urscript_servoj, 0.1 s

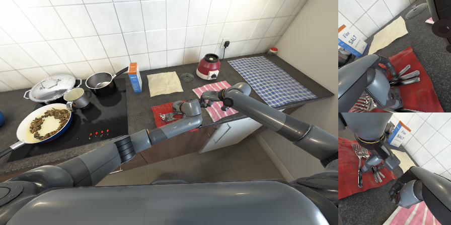R joints 18 67 -35 114 69 -43 -7, 546 -226 972, 6 6 -100, 70 71 8, 0, tips 16 43 123, 24 53 125, 6 52 125, -13 51 121. L joints 38 -1 -62 71 -4 -91 96, 548 -87 902, 1 0 -100, -89 -46 -1, 17, tips 17 -23 107, 26 -69 109, 6 -44 74, -13 -40 66. Torso joints 776. Base. Head -2 55. Camera 122 -3 1520, 57 -2 -82, -3 -100 0
servoj([0.3127, 1.1671, -0.6081, 1.9892, 1.2028, -0.7529, -0.1302]) # right
rq_move(255) # right
set_thumb([0.016, 0.043, 0.123]) # right
set_index([0.024, 0.053, 0.125]) # right
set_middle([0.006, 0.052, 0.125]) # right
set_ring([-0.013, 0.051, 0.121]) # right
servoj([0.6625, -0.0154, -1.0891, 1.2437, -0.0768, -1.5914, 1.6789]) # left
rq_move(210) # left
set_thumb([0.017, -0.023, 0.107]) # left
set_index([0.026, -0.069, 0.109]) # left
set_middle([0.006, -0.044, 0.074]) # left
set_ring([-0.013, -0.040, 0.066]) # left
set_torso([0.776])
set_base([0.000, 0.000, 0.0000])
set_head([-0.0334, 0.9612])

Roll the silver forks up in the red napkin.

rq_move(254) # right
set_thumb([0.016, 0.044, 0.122]) # right
set_index([0.024, 0.051, 0.124]) # right
set_middle([0.006, 0.050, 0.124]) # right
servoj([0.6586, -0.0148, -1.0909, 1.2488, -0.0796, -1.5951, 1.6800]) # left
rq_move(220) # left
set_thumb([0.017, -0.025, 0.107]) # left
set_index([0.026, -0.067, 0.109]) # left
set_middle([0.006, -0.044, 0.073]) # left
set_ring([-0.013, -0.040, 0.065]) # left
set_base([0.000, 0.000, -0.0001])
